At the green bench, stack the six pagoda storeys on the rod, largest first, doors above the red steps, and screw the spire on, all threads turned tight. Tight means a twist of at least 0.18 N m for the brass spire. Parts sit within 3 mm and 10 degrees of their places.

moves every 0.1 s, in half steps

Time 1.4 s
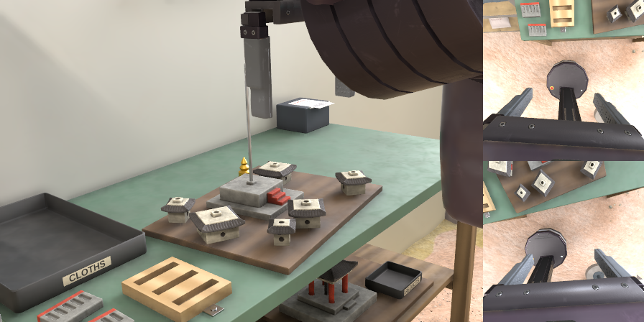C518 R564538454500600500576500565110e637452444 L515530388500600500576500565110e485436319

R501498498 L501500498
B503497500
B509490500
R500500500 L500498500 B518481500
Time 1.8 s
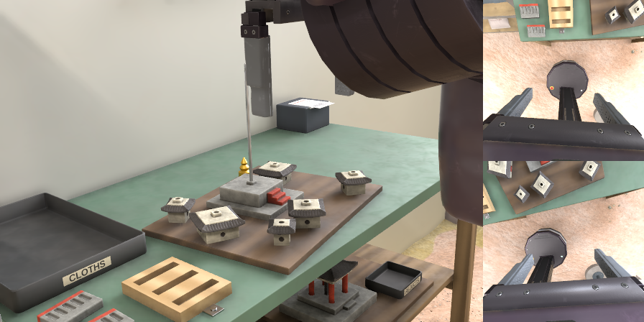C518 R564537456500600500576499565110e637452446 L515530391500600500576500565110e485436322

B526472499
B533464499
B539458499
L504500502 B542455499
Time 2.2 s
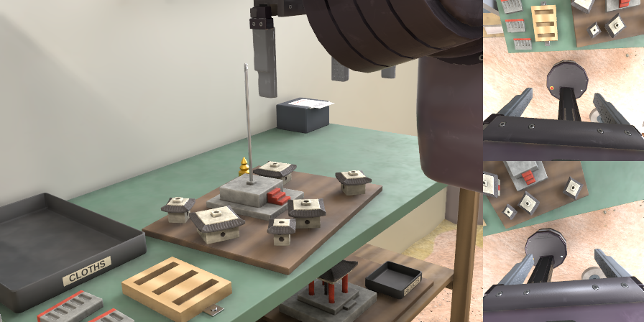C518 R567538480500600500576500565110e640452467 L518530415500600500576500565110e487436342

B542455499
B540457500
B537460500
B532466499
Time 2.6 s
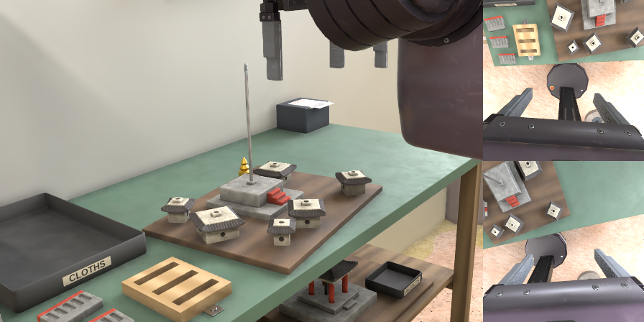C518 R570538506500600500576500565110e643452493 L521530441500600499576501565110e490436368

B526473499
B518481500
B509490500
hold
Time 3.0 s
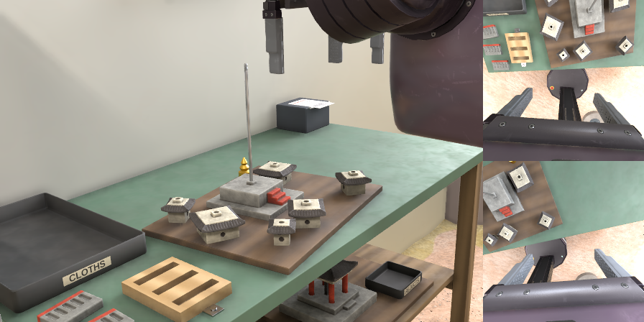C518 R572538516500600499576500565110e645452505 L522530451500600499576501565110e491436380

hold
hold
hold
hold
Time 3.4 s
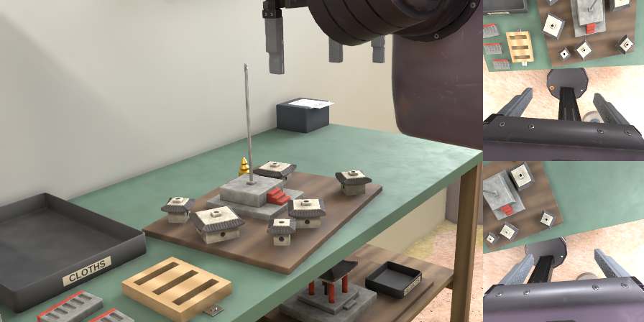C518 R571538514500600500576500565110e644452504 L522530449500600500576500565110e491436380

hold
hold
hold
hold
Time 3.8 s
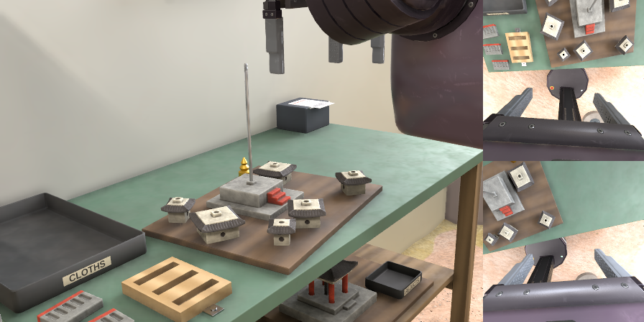C518 R572538515500600500576500565110e645452505 L522530450500600499576500565110e491436380

hold
hold
R501498503
R503496508498500504500
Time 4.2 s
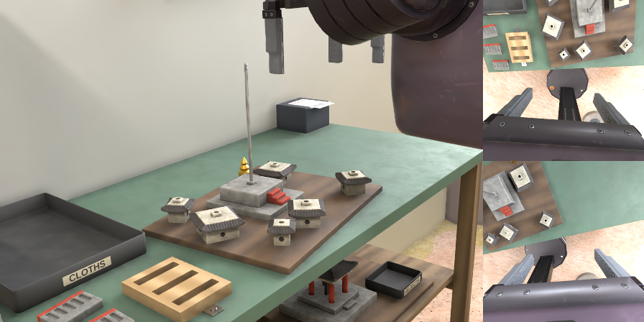C518 R572538516500600500576500565110e644452505 L522530450500600500576500565110e491436380

R508494512498502505500
R511492516499502506500e520506494
R513490521499502508500e524506491
R515490526497502512500e530514491
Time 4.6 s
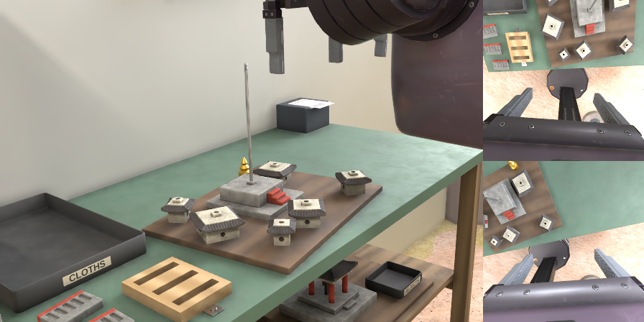C518 R574536520494600498577506564110e650454503 L522530450500600500576500565110e491436380

R515492531496500514500e534520493
R518494534495500515500e536526494
R520496533495500517500e538530493
R520498533494498519500e540536494
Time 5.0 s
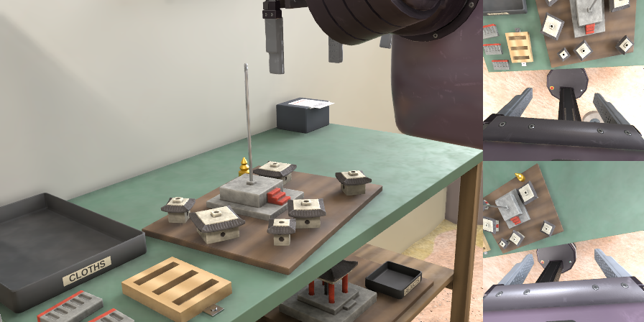C518 R578535528481598493575519563110e659460502 L522530450500600500576500565110e491436380

R521502531495496522500e539544496
R519506530494494524500e539548496
R516512529493492525500e536554498
R511520525495488526500e530560502
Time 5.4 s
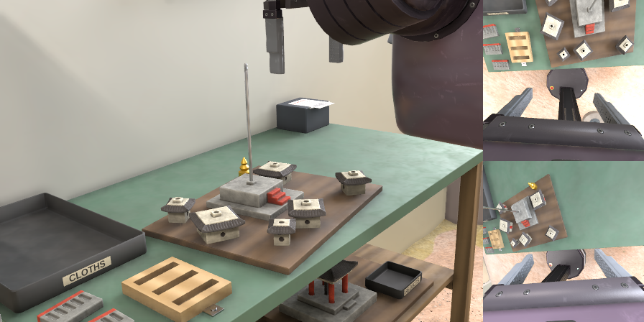C518 R582538536463592486566536566110e668472501 L522530450500600500576500565110e491436380

R504526521494486528500
R495532515494484528500
R485540509496480529500e508572517
R475542502500476530500e502584521
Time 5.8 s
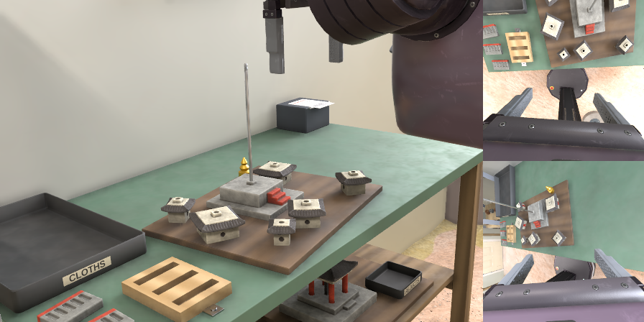C518 R580546539446581476546552572110e672486503 L522530450500600500576500565110e491436380

R465546495500474530500e491580525
R453546488500470529500
R443548481503468528500e469570535
R436546476506466527500e460556535
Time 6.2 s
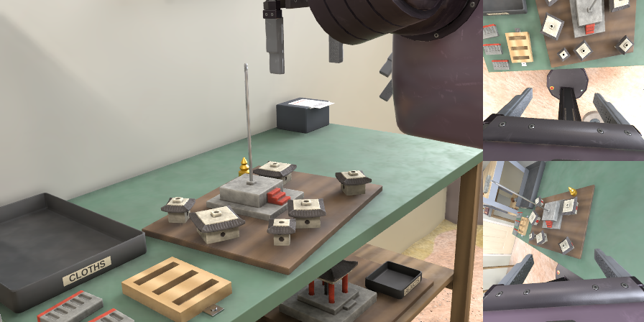C518 R569557537437568463515558580110e668503509 L522530450500600500576500565110e491436380

R429540473510462526500e449548541
R428540466512460523500e439542543
R428538461514460522500e436534540
R429534462515460520500e430524539
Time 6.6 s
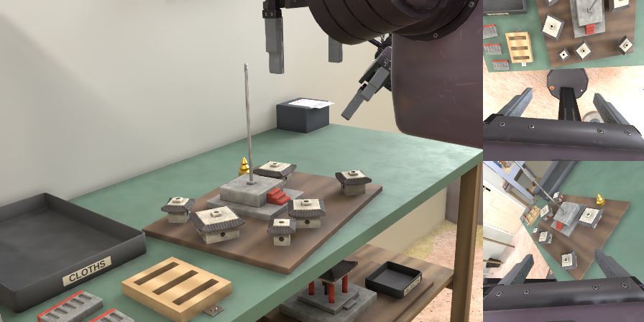C518 R552565530439560449479550584110e656512517 L522530450500600500576500565110e491436380

R434532462519458517500e426512537
R439528464522458514500e425500535
R446526469523460512500e424492532
R454522475524460511500e428480525
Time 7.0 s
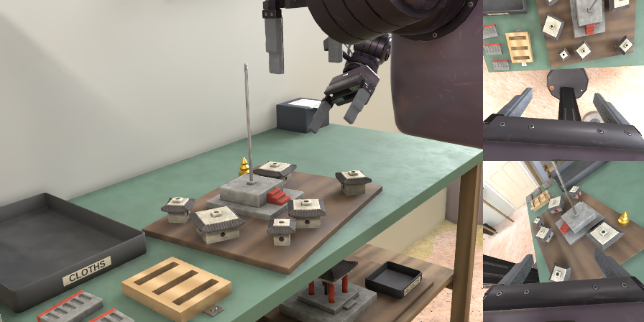C518 R539572523450563441448533579110e640512525 L522530450500600500576500565110e491436380

R462520481525460509500e427478522
R469518491525464507500e434470516
R477516497526466505500e439464514
R483512503526468505500e444466512
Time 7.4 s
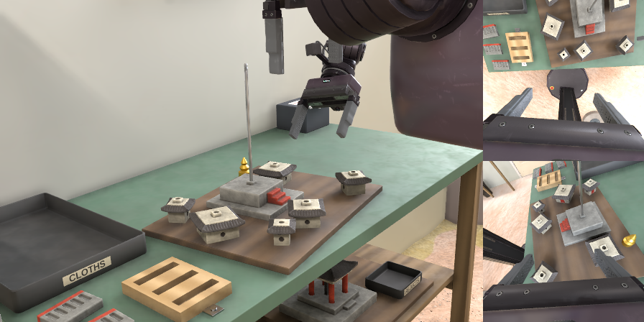C518 R533576522463572441426516565110e626506529 L522530450500600500576500565110e491436380

R487510510525470502500e445468506
R491506516523474502500e451464502
R495502517522476501500e456466500
R497500516518480499500e462472501
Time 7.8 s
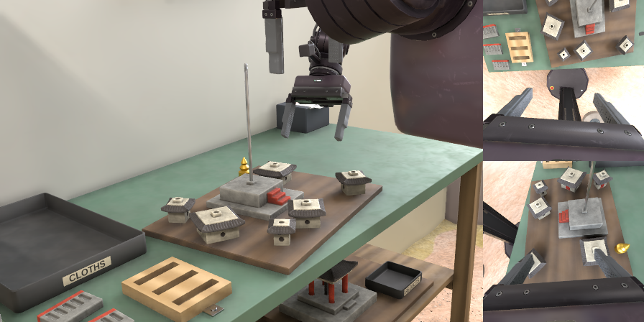C518 R531578526474581448414505551110e616498530 L522530450500600500576500565110e491436380

R497498516515484500500e467474496
R500496515513486499500
R501496513512488499500
R500498509509492500500
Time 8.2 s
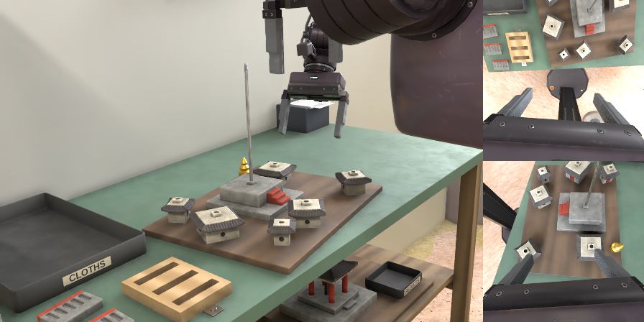C518 R531577530479586453409501542110e611493529 L522530450500600500576500565110e491436380

hold
R501498498
hold
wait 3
R501496494
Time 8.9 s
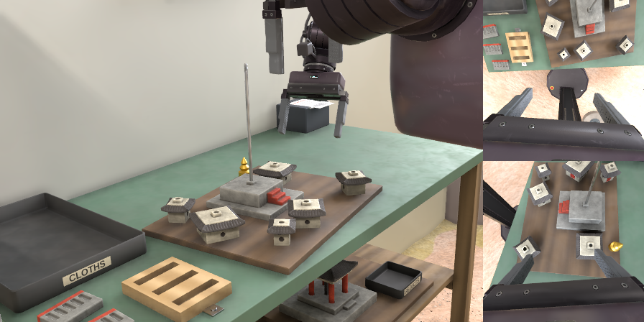C518 R531577531479586454409500542110e611493529 L522530450500600500576500565110e491436380

hold
hold
hold
L501500498500484500500e481512513
L501500498500464500500e462526522
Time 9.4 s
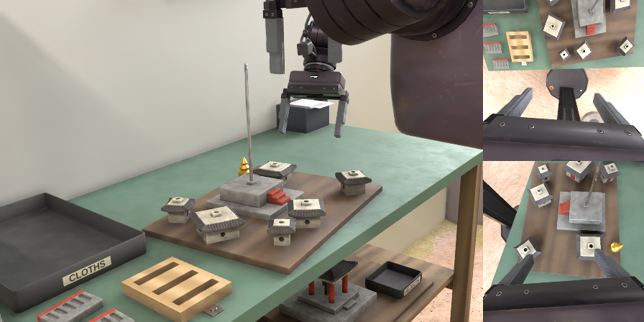C518 R531577530479586454409500542110e611493529 L522530450500600500573500568110e490437381

L499500497502438501500e462528522
L499498497502416501500
L502498496500404500500
L502500496500398500500
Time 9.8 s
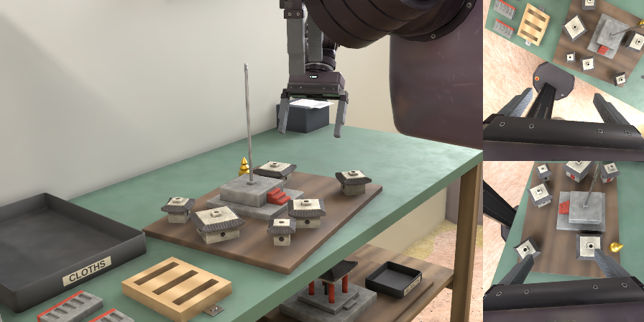C518 R531577530479586454409500542110e611493529 L522530450500600500522500597110e483441385

L502500496500396500500e489510510
L502500496500396500500
L502498496500396500500
L501498498500394500500e489510510
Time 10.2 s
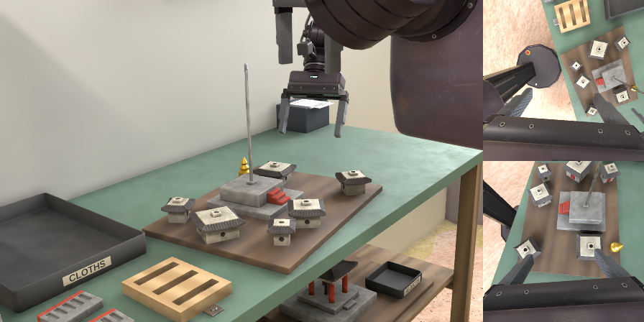C518 R531577530479586454409500542110e611493529 L522530450500600500446500584110e480444387

L501500498500396500500
L502500496500396500500
L501498498502396501500e497502503
L499498497502396501500
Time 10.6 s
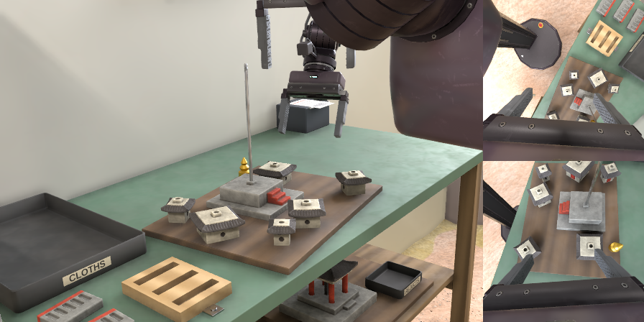C518 R531577530479586454409500542110e611493529 L522530450500600500402500520110e479446388

L500500496500396500500e495504506
L502500496500396500500
L501500498500396500500
L501500498500394500500e491510509
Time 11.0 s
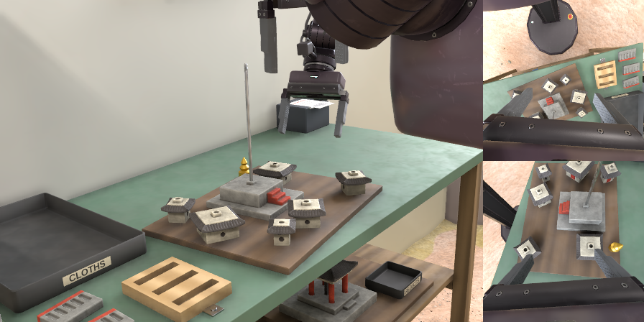C518 R531577530479586454409500542110e611493529 L522530450500600500417500444110e477447389

L501498498500396500500
L502498496500396500500e505496498
L502500496500396500500e507492494
L502500496500396500500
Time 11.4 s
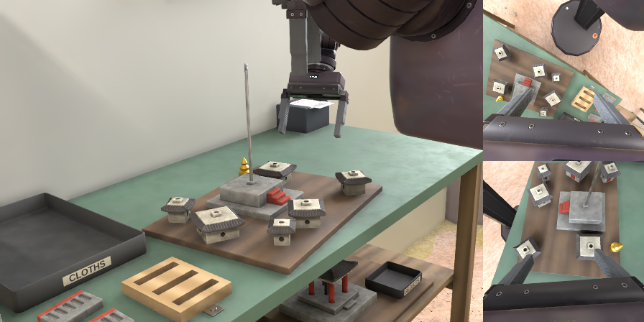C518 R531577530479586454409500542110e611493529 L522530450500600500483500402110e477447389

L499500497500396500500
L496502498500402500500e497504503
L496506500501426498500
L490512502502450496500
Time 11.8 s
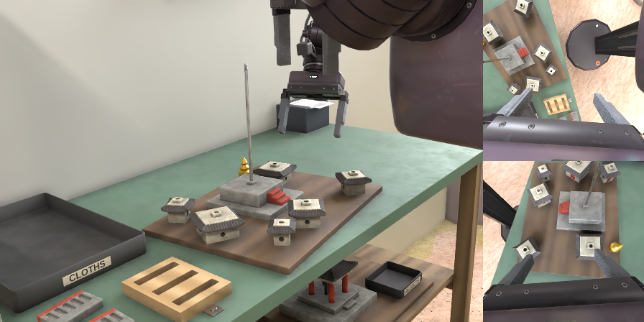C518 R531577530479586454409500542110e611493529 L521531450501600500550500413110e476449390

L480526506505462494500e476524489
L466540511509464489500e467536481
L451556517513468486500e456554472
L439570523517470486500e452568465
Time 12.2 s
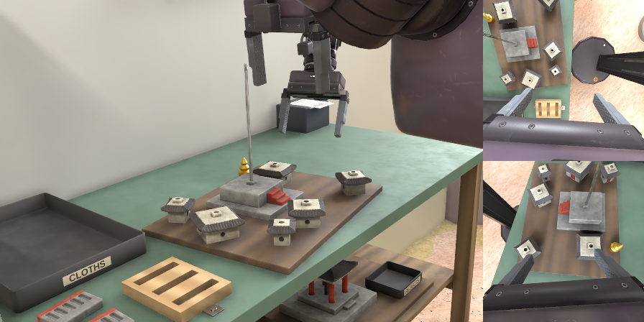C518 R531577530479586454409500542110e611493529 L514539453508599507572499431110e469457385

L434576525520472485500e457572459
L434574525520472485500
L436572526521472487500
L435572528522472490500
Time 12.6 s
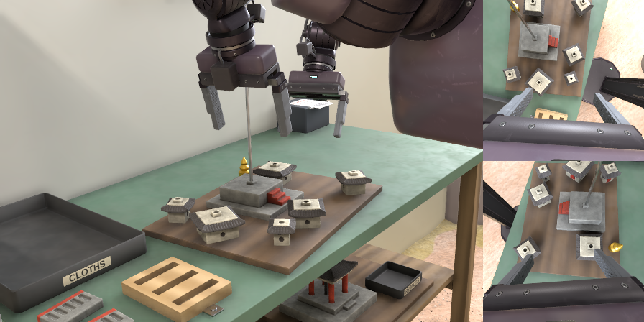C518 R531577530479586454409500542110e611493529 L499556460516596524586499448110e460473376

L432574529524470491500
L432572529524470491500
L438564527520474494500
L446552522518480495500
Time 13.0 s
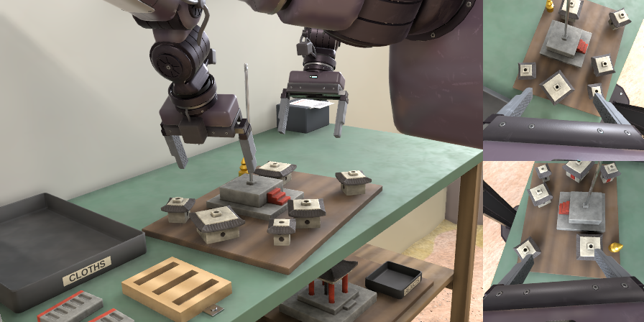C518 R531577530479586454409500542110e611493529 L485572466515590542595499468110e458486367

L468532514514486498500
L487514505
L497504501e498512504
L500500500
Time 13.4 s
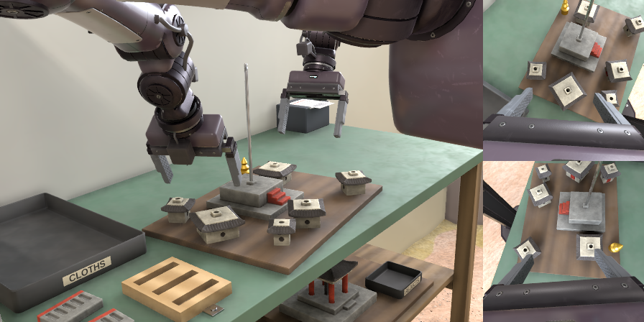C518 R531577530479586454409500542110e611493529 L480577468513587548597500474110e458491365

hold
hold
hold
hold
L505496498
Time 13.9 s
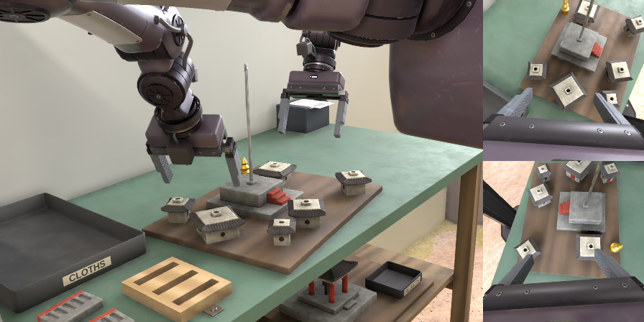C518 R531577530479586454409500542110e611493529 L480577468513587548597500474110e457491365

hold
hold
hold
L503502499500494500500
L504504500500486500497
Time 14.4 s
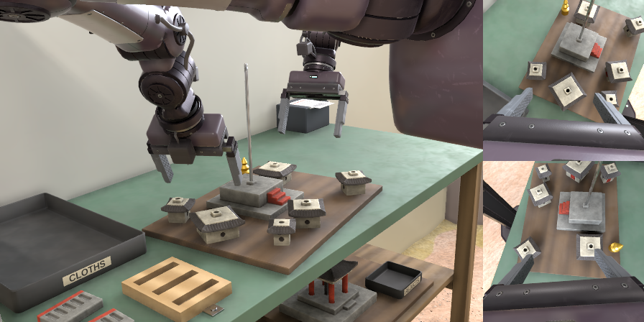C518 R531577530479586454409500542110e611493529 L480577468513587548597500475110e457491365

L507510503500476500500
L508514506500468500494
L509518504500464500500
L509518504502464501500
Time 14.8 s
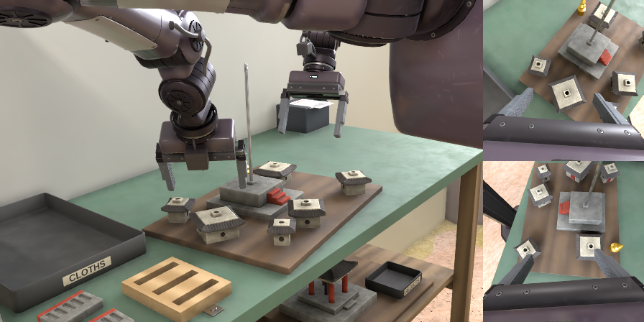C518 R531577530479586454409500542110e611493529 L482580469501587550600500498104e457493368

L509518504502464501500e494500543
L510518502500462500496
L510516502500464500500
L510514502500468500500
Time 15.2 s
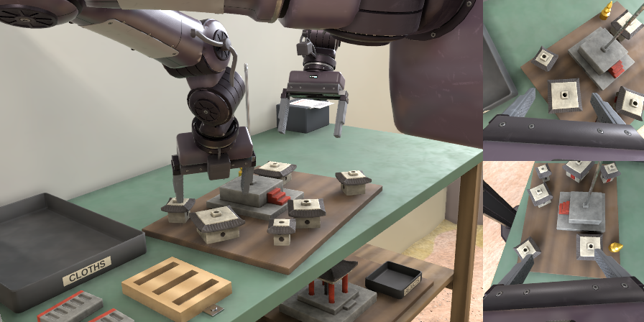C518 R531577530479586454409500542110e611493529 L484585470487586549597500526100e455493378

L506510501500478500500
L503506499500488500500
hold
hold
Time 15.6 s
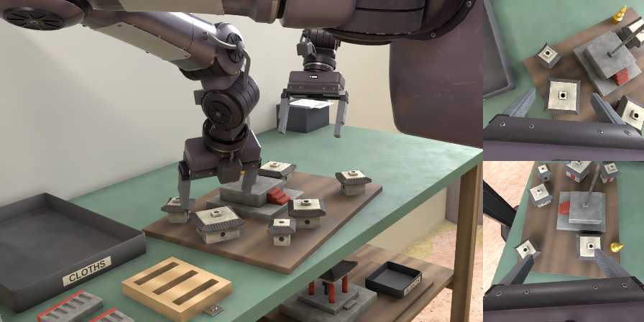C518 R531577530479586454409500542110e611493529 L484586470482586547593500537100e455494382

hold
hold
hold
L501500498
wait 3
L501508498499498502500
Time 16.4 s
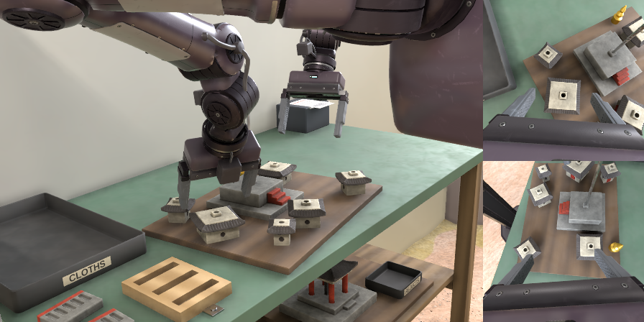C518 R531577530479586454409500542110e611493529 L484586470482586547593500536100e455494382

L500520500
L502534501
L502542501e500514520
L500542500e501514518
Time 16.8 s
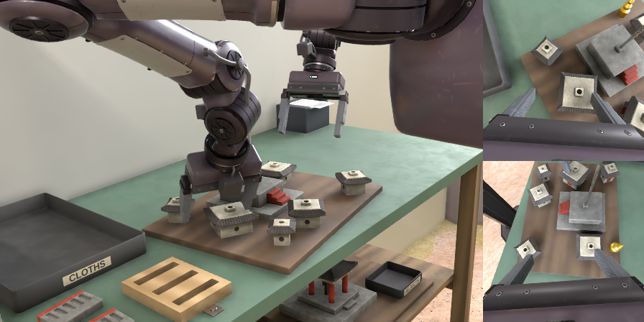C518 R531577530479586454409500542110e611493529 L484593471481586547593500537100e455497386

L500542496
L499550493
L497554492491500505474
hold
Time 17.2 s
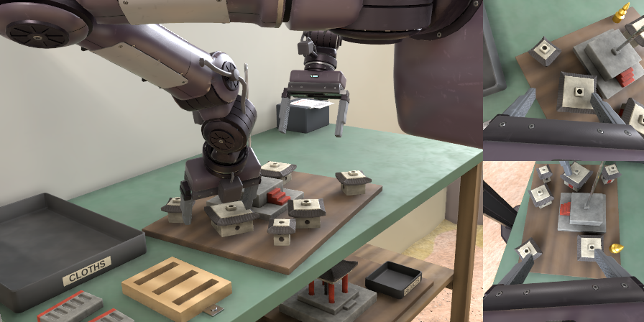C518 R531577529479587455409500542110e610493529 L485593472485584552593494537099e455498382

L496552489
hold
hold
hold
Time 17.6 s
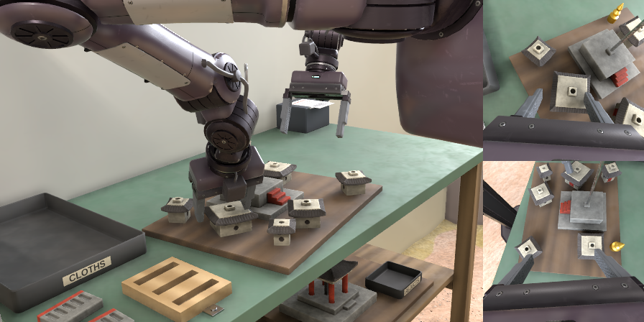C518 R532577530479586454409500542110e610493529 L487593473487584552593492536074e455499382

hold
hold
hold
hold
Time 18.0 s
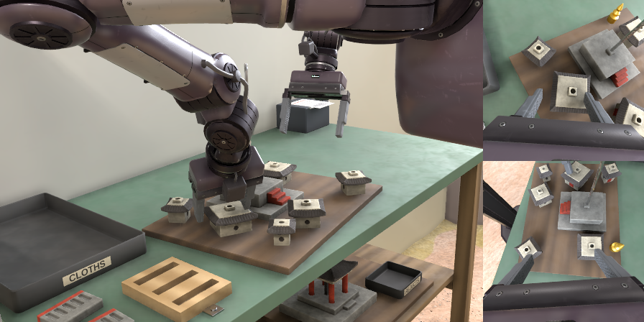C518 R531577530479586454409500542110e610493529 L487593473487584553593492536075e455499382

L479540482
L479524482
L483502484
L494480489488498512516
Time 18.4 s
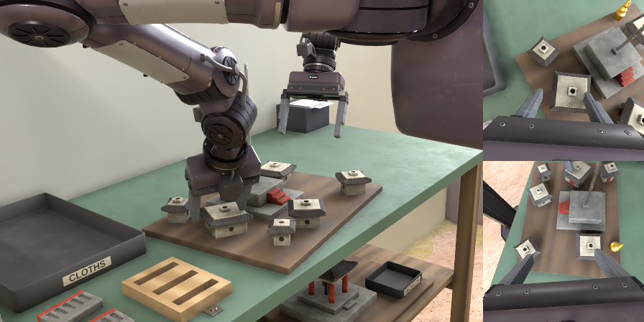C518 R530577530479586454409500542110e610493529 L485593472484586548593497537074e455498383

L512466503e504476545
L528464517498500505526e505476553
L529476518
L522486514
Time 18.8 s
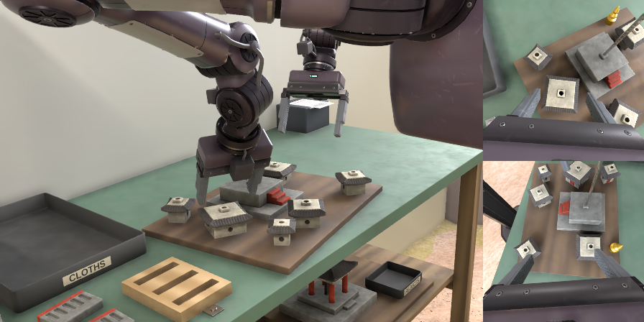C518 R531577530479586454409500542110e611493529 L490587475481587546593500537089e456494391

L509494509
hold
hold
hold
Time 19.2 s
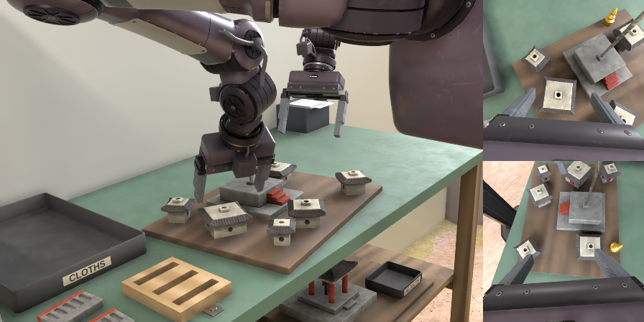C518 R531577530479586454409500542110e611493529 L490586476481587546593500537099e456494394

hold
hold
hold
L497510497500502500500
L493520497
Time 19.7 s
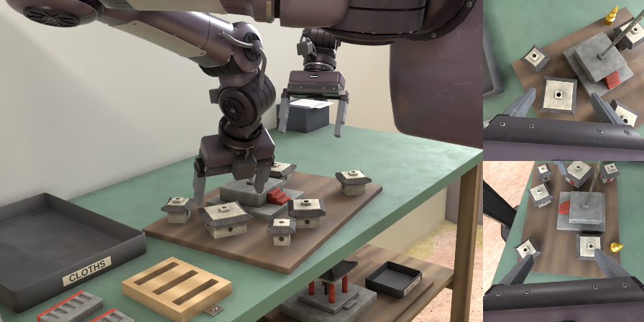C518 R531577530479586454409500542110e611493529 L490588476482587546593500537099e456494393

L490532498500504500500
L488542497
L493544497
L497538497e501518507
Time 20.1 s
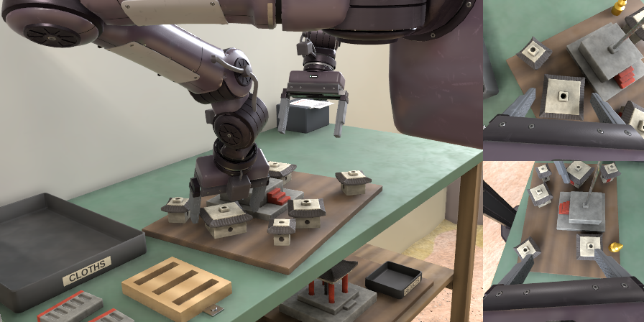C518 R531577530479586454409500542110e611493529 L488596476482587546594500535099e456499392

L501528498e500512509
L500516500e499508506
L501508498e500506504
L502504496500502500500e501502503
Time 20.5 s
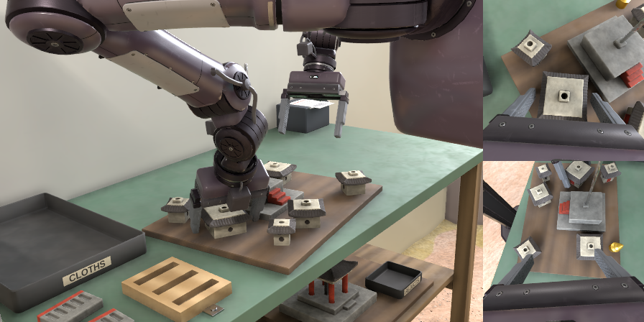C518 R531577530479586454409500542110e611493529 L487600476482587547594500535099e456501393

R501498498
L501498498500500500474
hold
hold
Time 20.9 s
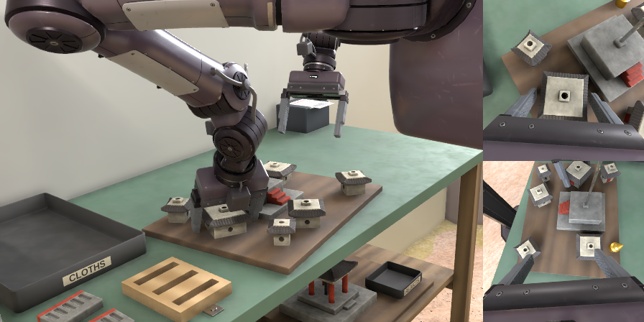C518 R531577530479586454409500542110e611493529 L487600476482587546594500535088e456500393

hold
hold
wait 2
L503498499500500500494
hold
